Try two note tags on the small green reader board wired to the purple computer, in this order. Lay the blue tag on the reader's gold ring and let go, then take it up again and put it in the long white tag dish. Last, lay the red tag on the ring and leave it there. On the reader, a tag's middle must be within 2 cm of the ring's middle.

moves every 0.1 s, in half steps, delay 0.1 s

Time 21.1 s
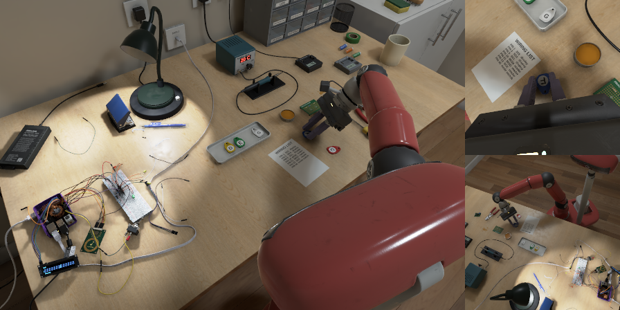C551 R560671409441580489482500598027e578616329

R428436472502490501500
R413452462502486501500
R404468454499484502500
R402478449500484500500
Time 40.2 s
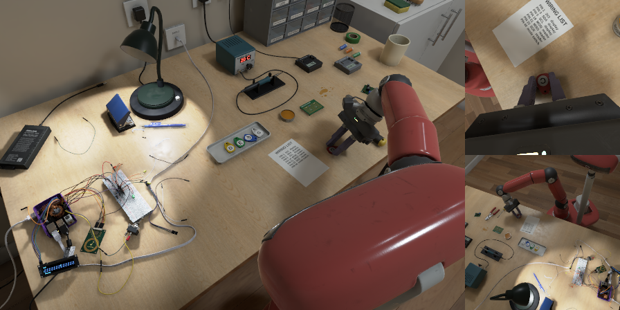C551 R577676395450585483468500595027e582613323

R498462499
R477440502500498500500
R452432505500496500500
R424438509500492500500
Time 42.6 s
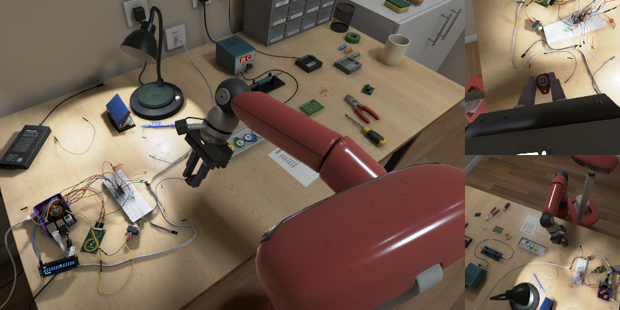C551 R472657350458585467438500579027e562614312

R403496451500490500500
R401498450500490500500
R400498449499490502500
R401498450501492503500
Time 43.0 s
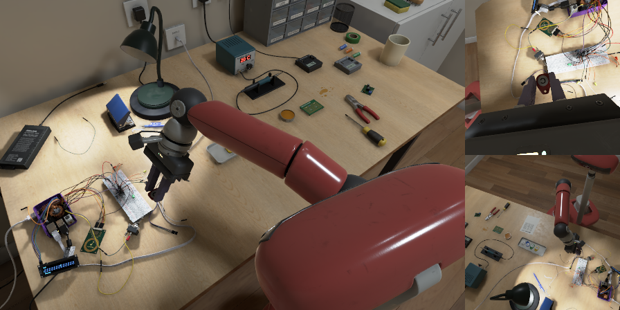C551 R451656340461585464433500574027e548619316

R403500451502492501500
R406510451500490500500
R414520453499492502500
R441532466499496502500
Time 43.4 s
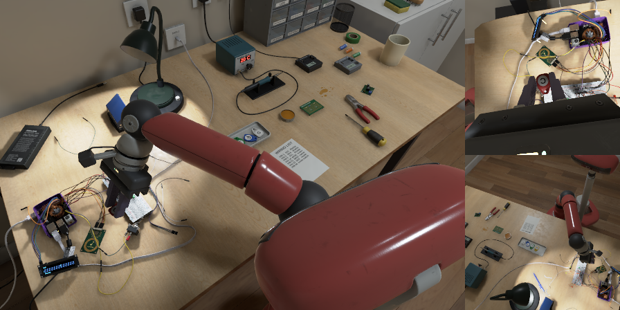C551 R431659330464585462428500570027e531629318

R472532478
R492522490
R499512497
hold
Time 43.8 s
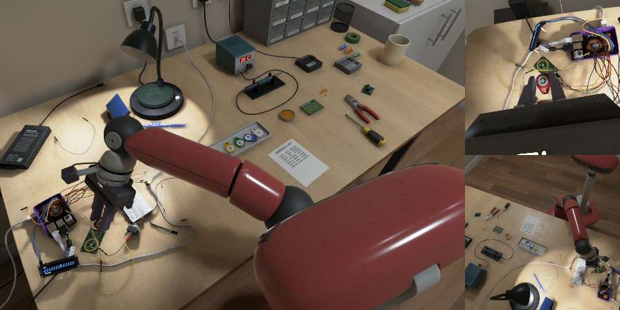C551 R427664327463585462428500569027e529631318

hold
hold
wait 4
R488504485
R472510469
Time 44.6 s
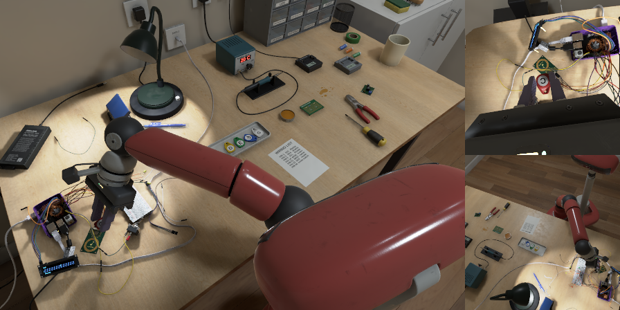C551 R427664326463585462428500569027e528631317

R459516456
R457516455
R467522463
R478526475
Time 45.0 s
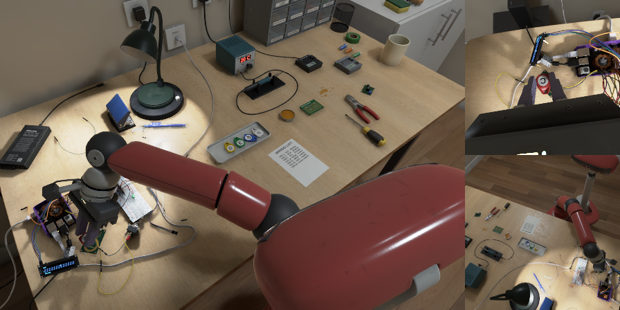C551 R418668318463585462428500569027e522636315

R491526488
R499524497
R507518504
R509512508
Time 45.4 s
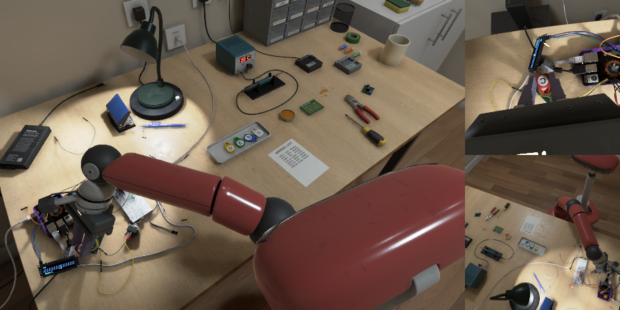C551 R417674316463585462428500569027e522635314

R509506508
R507502507
R505502503
R502502501
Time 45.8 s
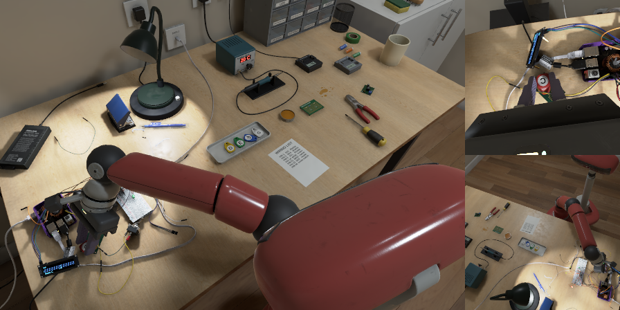C551 R418675318463585462428500569027e523634315

hold
hold
R503500499500498500500
hold
hold
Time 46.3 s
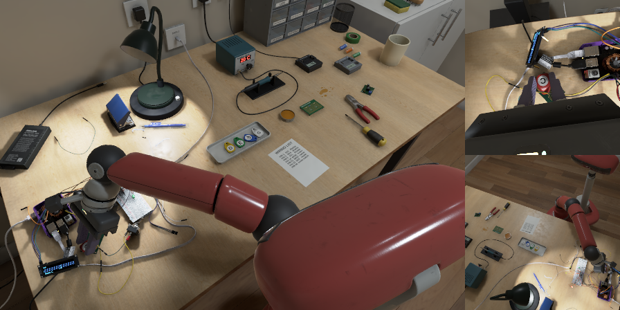C551 R418675318464585461427500569027e523635315

R503500499500500500510
R503500499500500500508
hold
hold
